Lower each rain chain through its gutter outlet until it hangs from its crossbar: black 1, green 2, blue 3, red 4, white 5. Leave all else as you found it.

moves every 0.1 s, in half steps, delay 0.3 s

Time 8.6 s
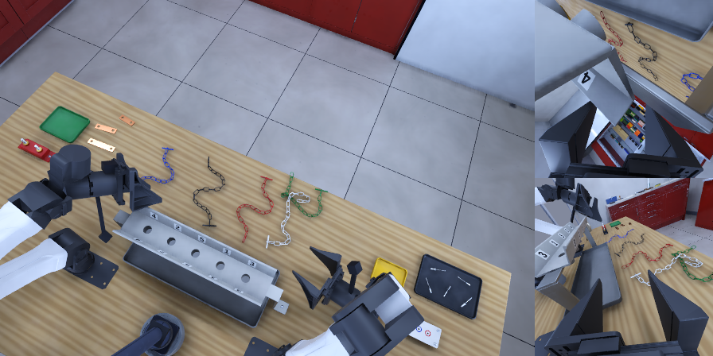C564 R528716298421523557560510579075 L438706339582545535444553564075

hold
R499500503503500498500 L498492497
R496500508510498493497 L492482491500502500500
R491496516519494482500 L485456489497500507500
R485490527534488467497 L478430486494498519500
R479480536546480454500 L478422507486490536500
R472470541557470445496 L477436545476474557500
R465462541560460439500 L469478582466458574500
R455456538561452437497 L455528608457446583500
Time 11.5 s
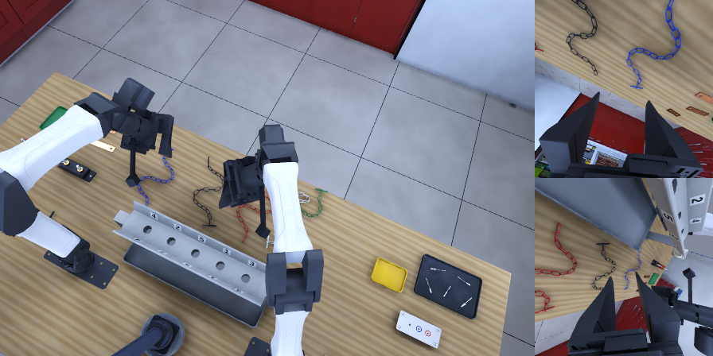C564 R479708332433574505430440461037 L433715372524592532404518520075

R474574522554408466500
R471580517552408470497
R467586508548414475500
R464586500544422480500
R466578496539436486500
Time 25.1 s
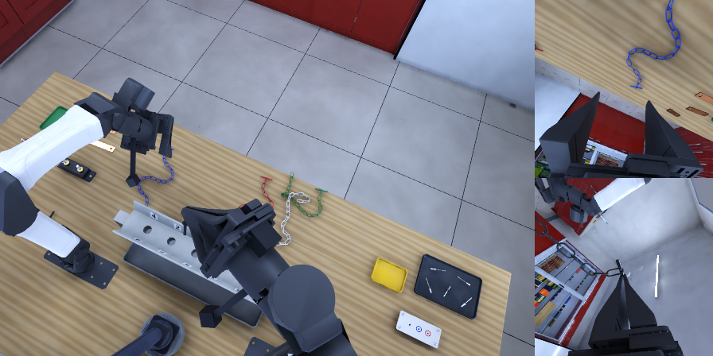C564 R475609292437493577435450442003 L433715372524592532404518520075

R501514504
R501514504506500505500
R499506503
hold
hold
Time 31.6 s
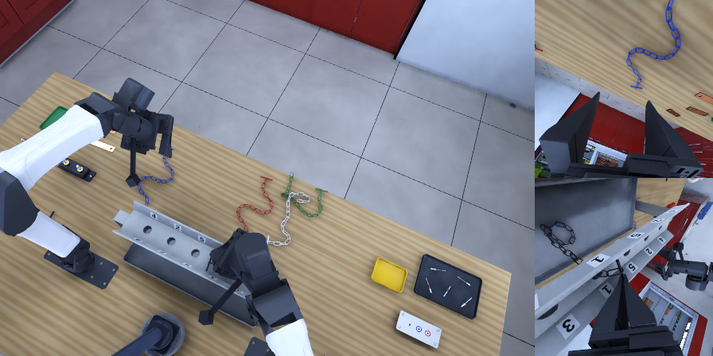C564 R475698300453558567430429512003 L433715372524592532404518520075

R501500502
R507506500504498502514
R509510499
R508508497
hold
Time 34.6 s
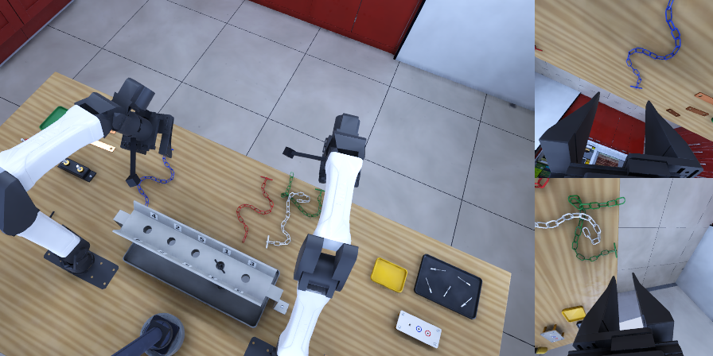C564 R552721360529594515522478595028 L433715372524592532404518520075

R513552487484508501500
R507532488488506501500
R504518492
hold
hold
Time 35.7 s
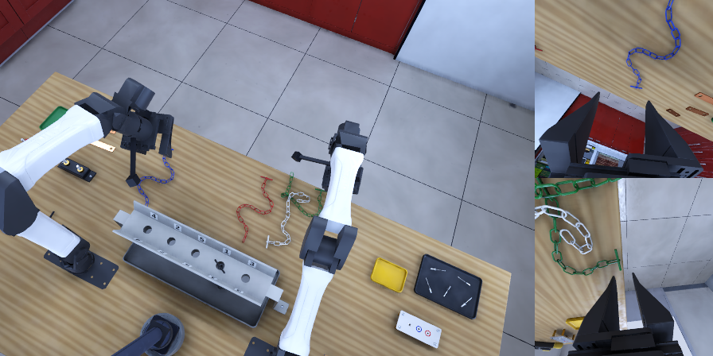C564 R556738359527596497531494595028 L433715372524592532404518520075

R514520517509498496488
R511512517
hold
R512506521509500496484
hold
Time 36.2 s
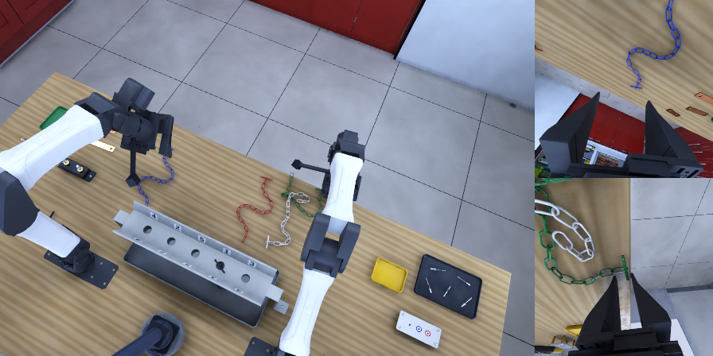C564 R557744356527596496531496595016 L433715372524592532404518520075

hold
hold
hold
hold
R512494525513502494500
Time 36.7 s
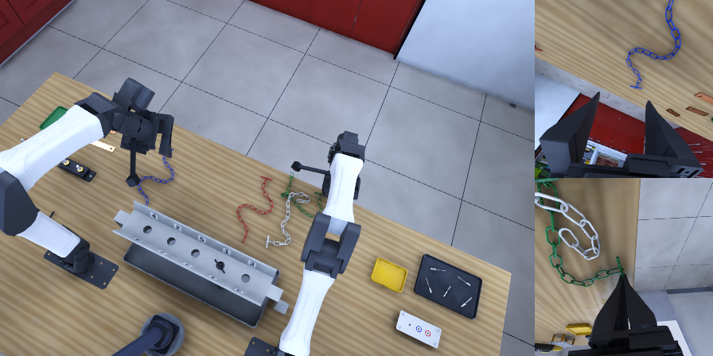C564 R556744355526596495530497595003 L433715372524592532404518520075

R511478524514502493500
R508454516516504492500
R503424505518504488500
R496386491519506485500
R490356482522506483500
R483334475530506477500
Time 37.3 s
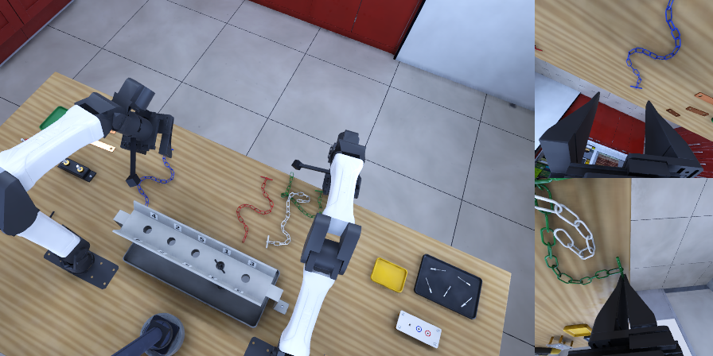C564 R557742357528596499530492595003 L433715372524592532404518520075

R477324463536508475500
R471322454544508472500
R468322456553508468500
R462322455564506466500
R458320453571504466500
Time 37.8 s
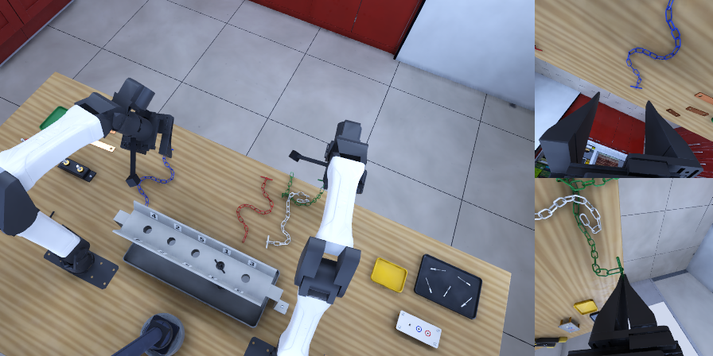C564 R553714353538591515529473592003 L433715372524592532404518520075

R451318453572502468500
R445316458572500470500
R436318463570496474500
R429322464564492481500
R423328461558488485500
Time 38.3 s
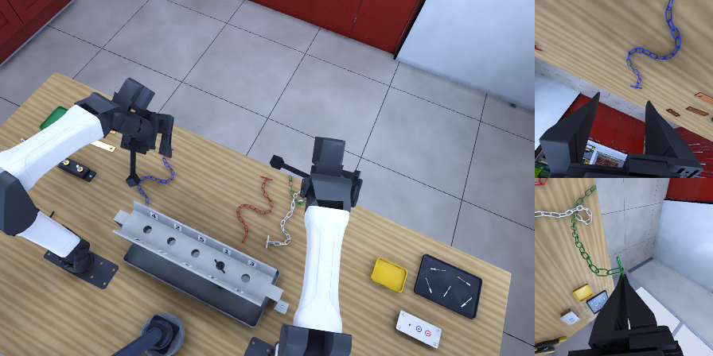C564 R542682341551573546521438576003 L433715372524592532404518520075

R417334457553484488500
R411338454549480491500
R406342450546476493500
R401346454545472496500
R396348457544468497500
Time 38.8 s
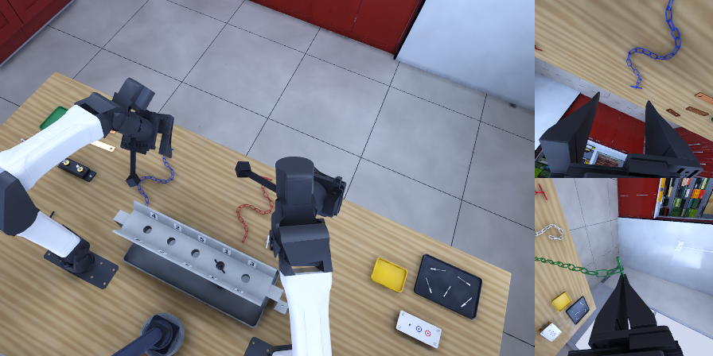C564 R525651333550545574506413549003 L433715372524592532404518520075

R391350461543464500500
R388348460543462502500
R385356462541460503500
R380372463536460507500
R375398466531460506500
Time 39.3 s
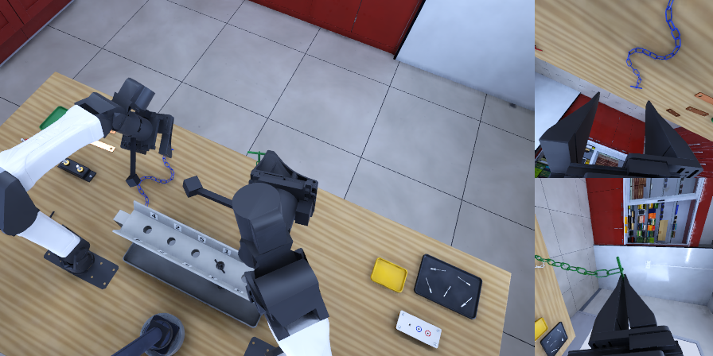C564 R501621323528521594498402522003 L433715372524592532404518520075

R372422471524460508500
R375446473519464506500
R382464476513466505500
R392476477511470505500
R403484479508474504500
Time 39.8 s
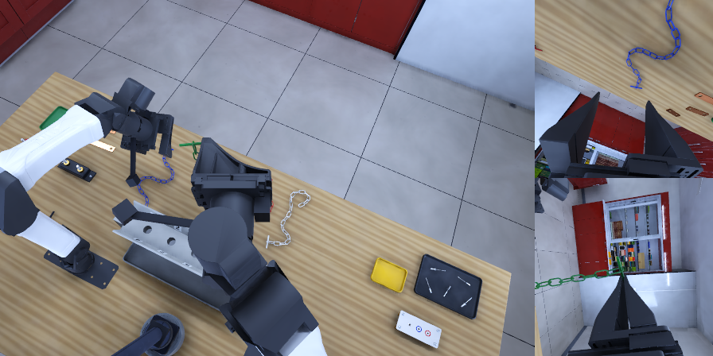C564 R479604317502506600498400506003 L433715372524592532404518520075

R417488481506478505500
R428488484505482504500
R446488488505486504500
R463488491503490505500
R478488496
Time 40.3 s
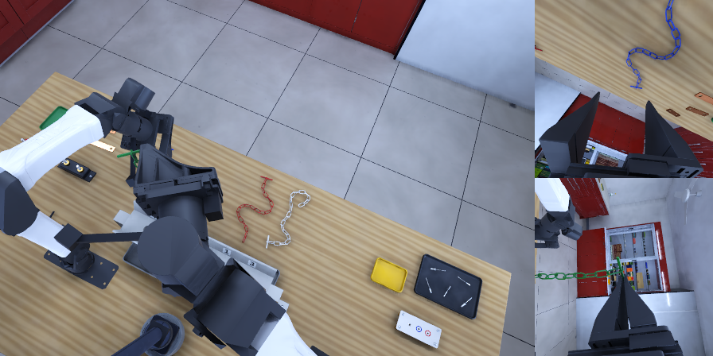C564 R460603313484502599498400502003 L433715372524592532404518520075

R488488496
hold
hold
R497492499502498503500
hold
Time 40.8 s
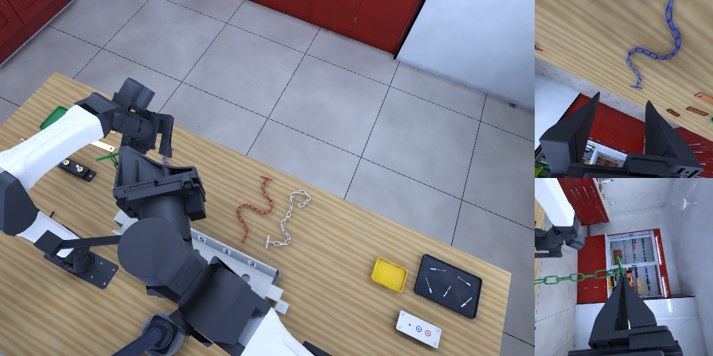C564 R454602312479501598499400501003 L433715372524592532404518520075

hold
hold
hold
hold
hold
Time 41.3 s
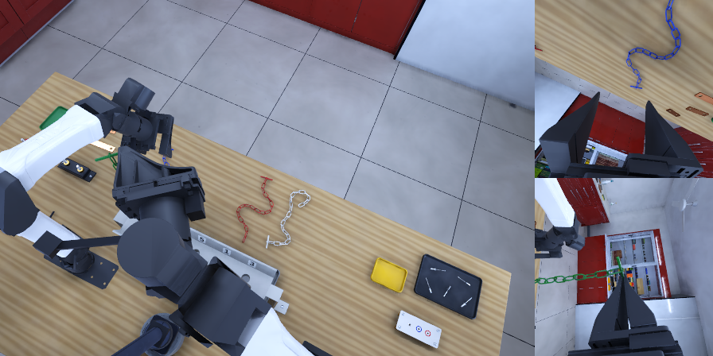C564 R454602312479501598499400501003 L433715372524592532404518520075

hold
hold
hold
hold
hold
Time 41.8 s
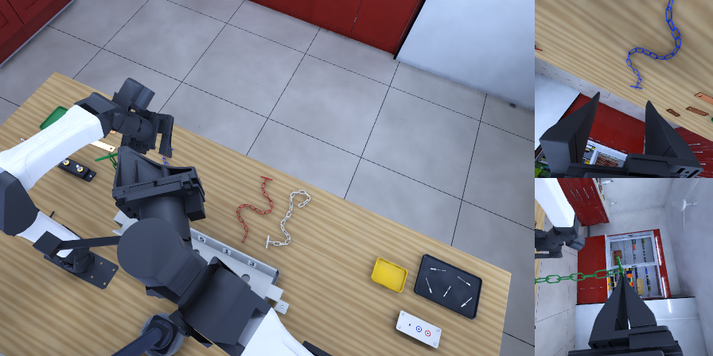C564 R454602312479501598499400501003 L433715372524592532404518520075

hold
hold
hold
hold
hold
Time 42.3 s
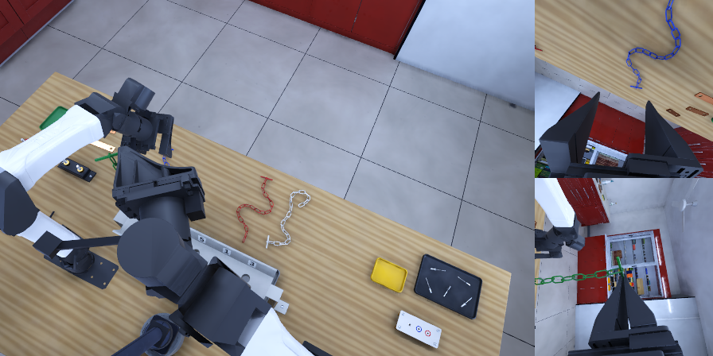C564 R454602312479501598499400501003 L433715372524592532404518520075

hold
hold
hold
hold
hold
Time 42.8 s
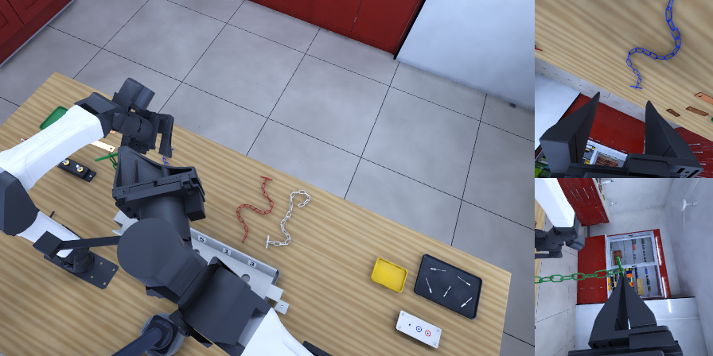C564 R454602312479501598499400501003 L433715372524592532404518520075

hold
hold
hold
hold
hold
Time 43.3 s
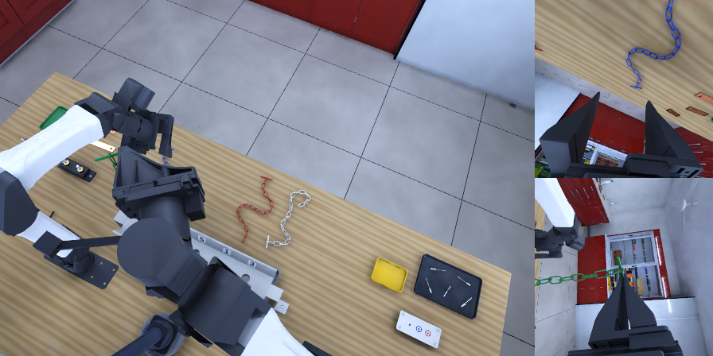C564 R454602312479501598499400501003 L433715372524592532404518520075

hold
hold
hold
hold
hold
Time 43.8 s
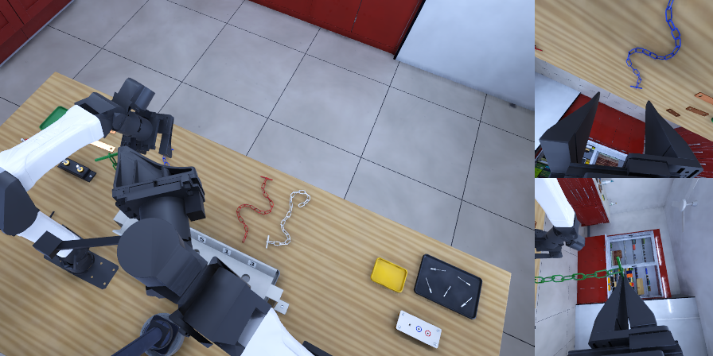C564 R454602312479501598499400501003 L433715372524592532404518520075

hold
hold
hold
hold
hold
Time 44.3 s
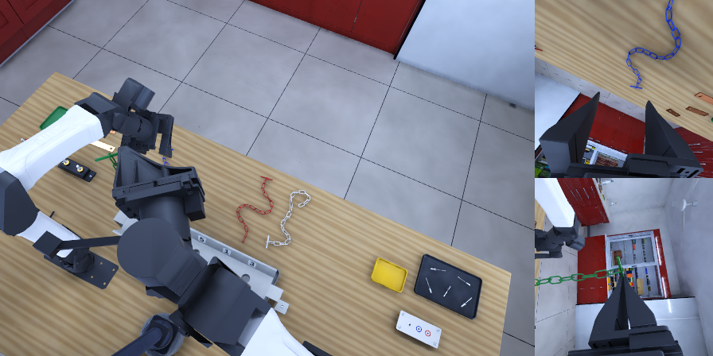C564 R454602312479501598499400501003 L433715372524592532404518520075

hold
hold
hold
hold
hold
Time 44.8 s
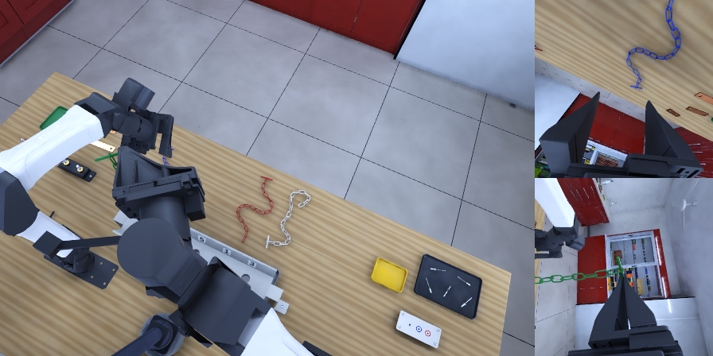C564 R454602312479501598499400501003 L433715372524592532404518520075

hold
hold
hold
hold
hold
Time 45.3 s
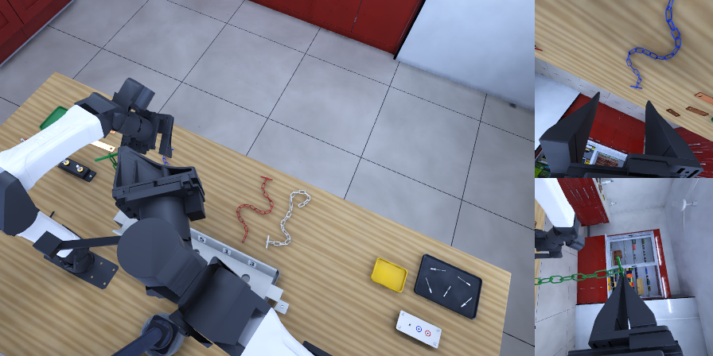C564 R454602312479501598499400501003 L433715372524592532404518520075

hold
hold
hold
hold
hold
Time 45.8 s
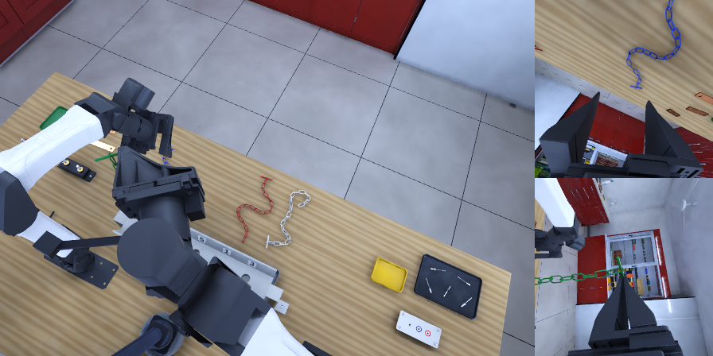C564 R454602312479501598499400501003 L433715372524592532404518520075

R500510500
R503526501502500503500
R506540501
R507536500
R506532498
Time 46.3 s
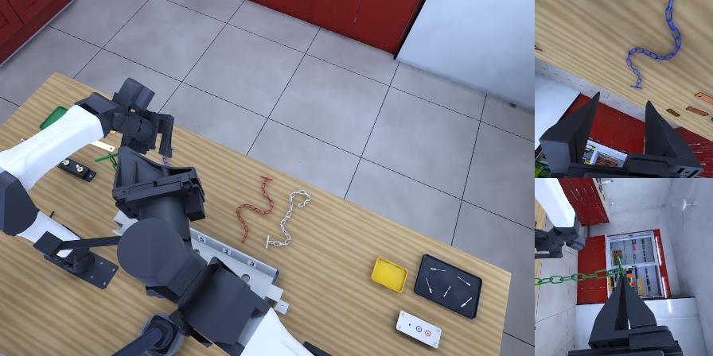C564 R454605312479502598498400502003 L433715372524592532404518520075

R503528498
R501528497
R502524499
R499512498
R499498498506500508500
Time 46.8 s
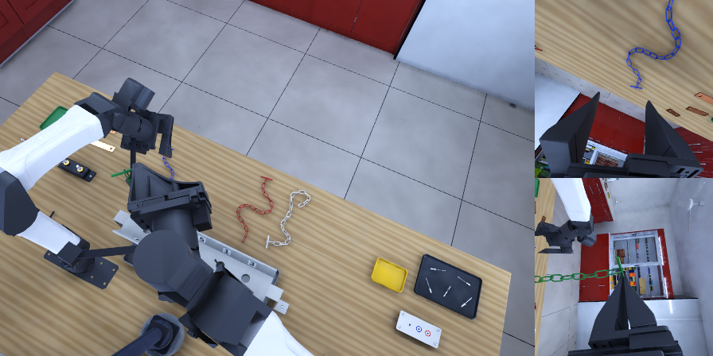C564 R455615312480504598496400503003 L433715372524592532404518520075

hold
hold
hold
hold
hold
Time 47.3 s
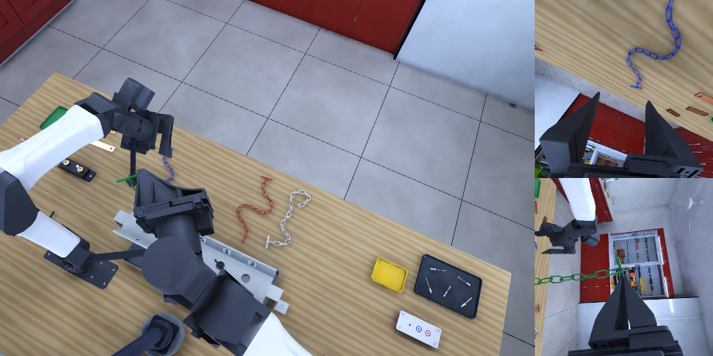C564 R455619312479502598498400502003 L433715372524592532404518520075

hold
hold
hold
hold
hold
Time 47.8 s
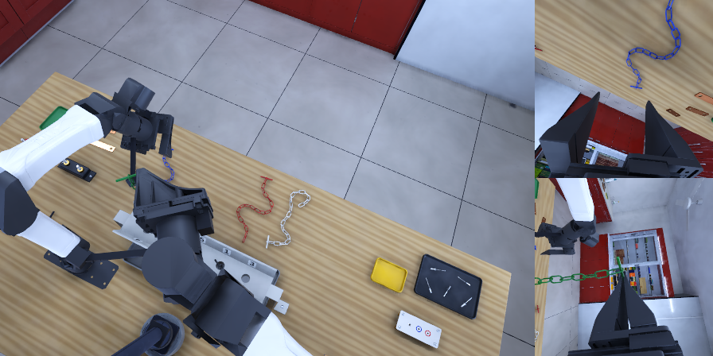C564 R455618312479502598498400502003 L433715372524592532404518520075

hold
hold
hold
hold
hold
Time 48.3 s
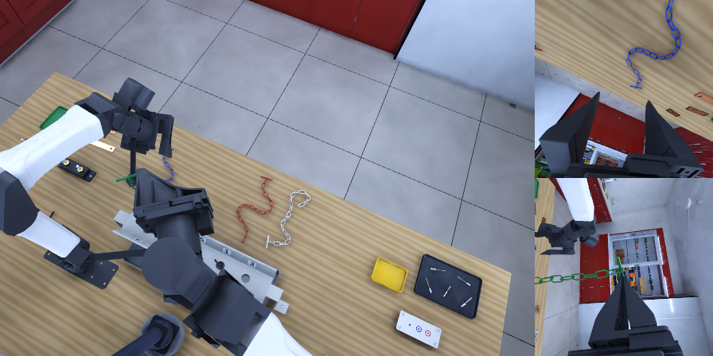C564 R455618312479502598498400502003 L433715372524592532404518520075

hold
hold
hold
hold
hold
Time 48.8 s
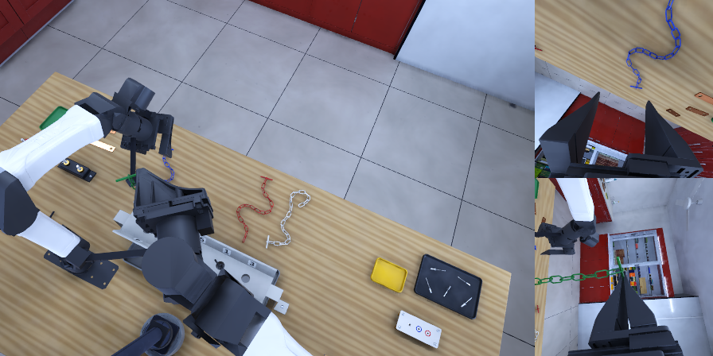C564 R455618312479502598498400502003 L433715372524592532404518520075

hold
hold
hold
hold
hold
